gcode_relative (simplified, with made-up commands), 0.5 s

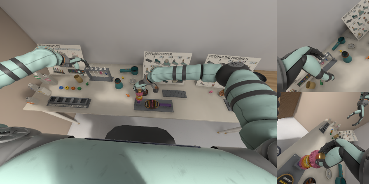R 401 20 226, 1 -1 -100, 5 100 -1, 18, tips 13 23 104, 20 52 105, 5 55 105. L 470 378 338, -1 -19 -98, -99 11 -1, 61, tips 13 -3 105, 18 -76 105, 3 -76 105. Base. Camera 61 5 773, 52 3 -85, 7 -100 0

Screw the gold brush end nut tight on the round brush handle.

T1 G91 G1 X-0.6 Y1.9 Z0.1 A0.5 B0.1 C-51.9 S3.0
T2 G91 G1 X0.0 Y0.2 Z-0.1
